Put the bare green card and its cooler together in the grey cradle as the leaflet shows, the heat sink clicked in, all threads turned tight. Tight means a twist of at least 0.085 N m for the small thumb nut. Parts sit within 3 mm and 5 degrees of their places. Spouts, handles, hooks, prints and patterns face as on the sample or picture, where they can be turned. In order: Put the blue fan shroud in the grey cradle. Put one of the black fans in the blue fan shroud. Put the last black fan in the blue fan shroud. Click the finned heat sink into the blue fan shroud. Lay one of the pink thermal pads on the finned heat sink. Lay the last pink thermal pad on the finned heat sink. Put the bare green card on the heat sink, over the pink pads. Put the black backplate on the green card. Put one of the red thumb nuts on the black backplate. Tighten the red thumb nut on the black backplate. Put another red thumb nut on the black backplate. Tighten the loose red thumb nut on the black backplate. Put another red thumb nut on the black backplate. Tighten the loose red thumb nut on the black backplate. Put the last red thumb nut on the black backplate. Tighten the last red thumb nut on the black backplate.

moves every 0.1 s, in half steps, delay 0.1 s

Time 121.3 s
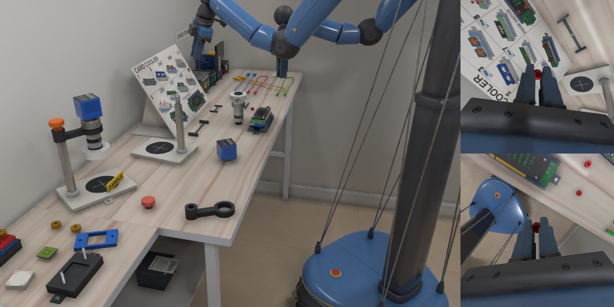C527 R548619646500600500457500591012e625574631 L464595633471594517538528412013e543574587

B512510500
B520517500
B525521500
B526522500
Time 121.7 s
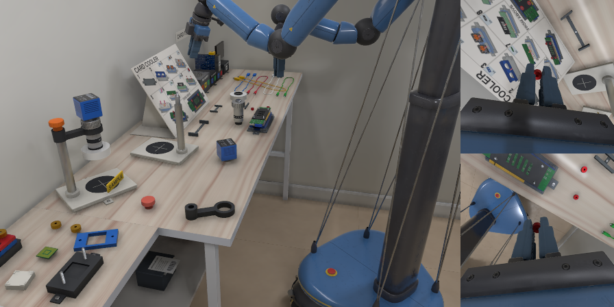C527 R541618647500600500457499590012e616574634 L457594634470594517538528412013e534574589

R493504504 B525521500
B521517500
B514512500
B505505501
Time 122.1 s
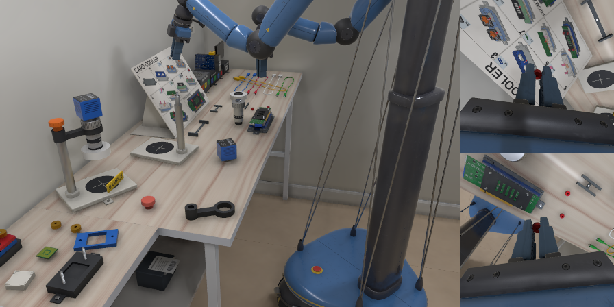C527 R526620652501600500457500591012e603574637 L441596639471594517539527412013e521574593

hold
hold
hold
hold
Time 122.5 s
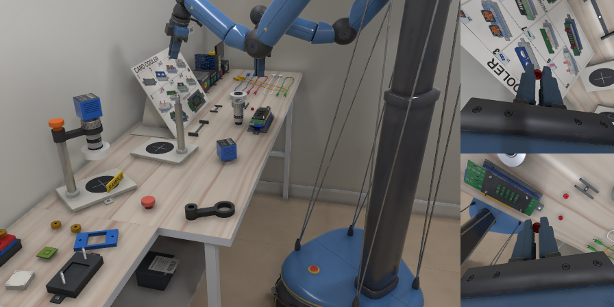C527 R527619651500600500457500590012e604574637 L443594638470594517538528412013e522574592

hold
hold
hold
hold
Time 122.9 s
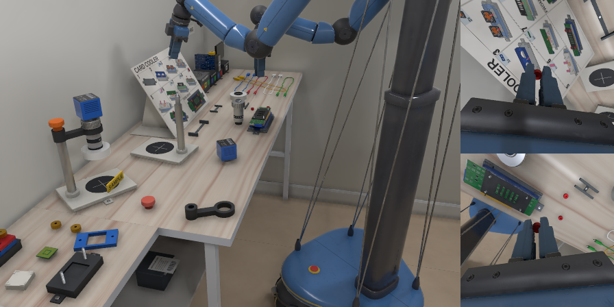C527 R526619651500600500457500590012e603574637 L441595639471594517539528412013e521574593

hold
R502498500500454500500
R500500500500408500500
R498500500500394500500
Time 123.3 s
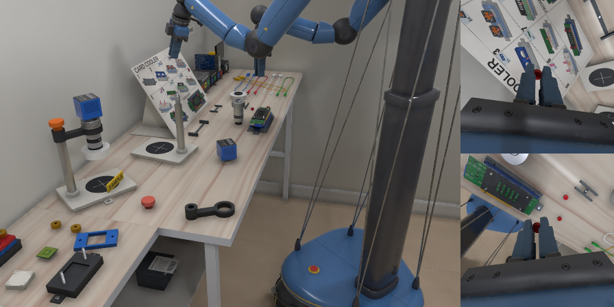C527 R526619651500600500436500577012e603574637 L442594638470594517538528412013e521574593

R498500500500394500500
R500500500500392500500
R502498500500392500500
R502498500500392498500
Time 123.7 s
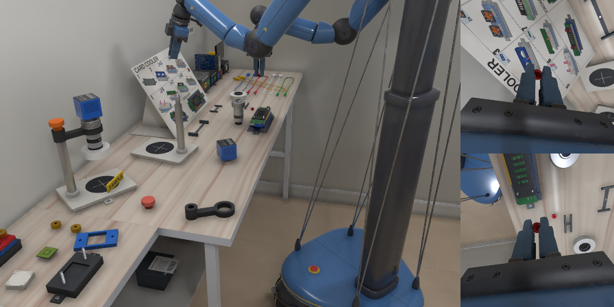C527 R526619651500600500400500506012e604574637 L442595638471594517539528412013e521574593

R502500500500392498500
R500500500498392500500
R500500500498392500500
R500500500500394500500
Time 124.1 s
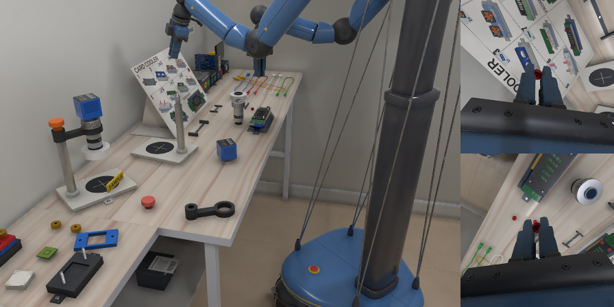C527 R526619651500600500428500431012e603574637 L442595638471594517538528412013e521574593

R502500500500400500500
R501508496500434500500
R501520494500472500500
R500538490500484500500
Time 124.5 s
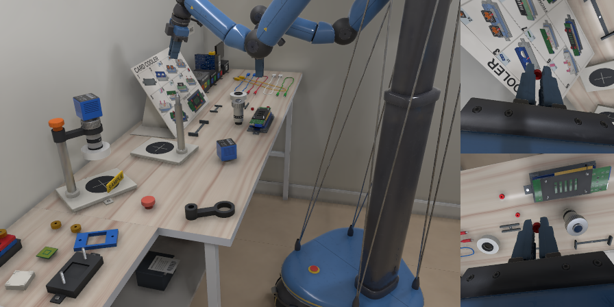C527 R526621650500600500481500402012e604574637 L442595638471594517539528412013e521574593

R499552486500480500500
R498566484500476502500
R500574482500474502500
R500570482500476500500
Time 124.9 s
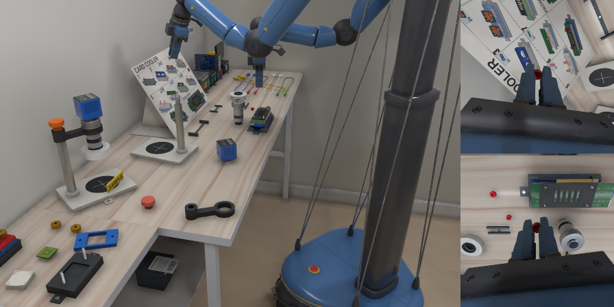C527 R526633648500600500496500400012e605575635 L442595638471594517539528412013e521574593

R500558484500480500500
R500540490500486502500
R501526494500490502500
hold
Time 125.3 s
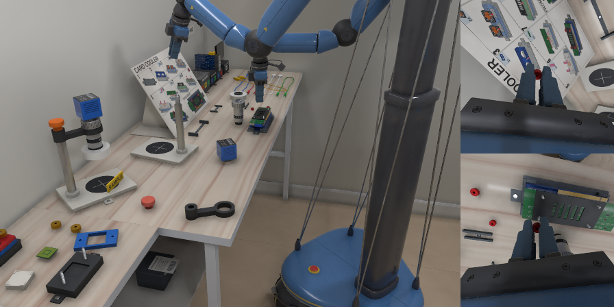C527 R526645645500600500510500401012e604575634 L442595638471594517539528412013e521574593

hold
hold
hold
R500502500
R500506500
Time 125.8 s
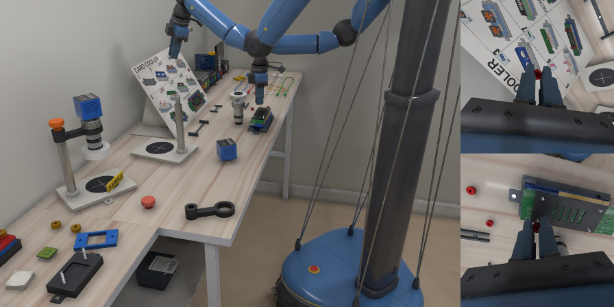C527 R526646644500600500511500401012e604575634 L442595638471594517539528412013e521574593

R500508500
R500510500
R500510500500498500500
R500512498
